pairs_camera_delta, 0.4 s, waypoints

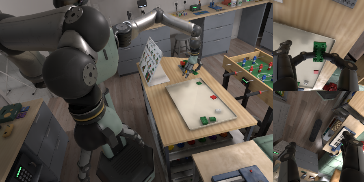R -58 156 391, 17 78 60, 71 -52 47, 126, tips 0 -75 145, 23 74 147, 0 74 147, -23 74 147. L 440 -145 1272, 17 79 60, 92 -35 20, 17, tips 0 20 129, 23 -79 144, 0 -15 130, -23 -87 141. Base. Camera 1631, -17 -78 -60

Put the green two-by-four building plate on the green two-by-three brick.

R: position x=+0 y=+0 z=+0 rotation rx=+0.0 ry=+0.1 rz=-0.1 | L: position x=-4 y=-96 z=+96 rotation rx=+1.6 ry=+7.0 rz=+5.4 grip=-15 thumb thumb_x=+0 thumb_y=-6 thumb_z=-3 index index_x=+0 index_y=+0 index_z=+0 middle middle_x=+0 middle_y=+7 middle_z=-4 ring ring_x=+0 ring_y=+0 ring_z=+0 | base forward=+0 left=+0 turn_left=+0.0
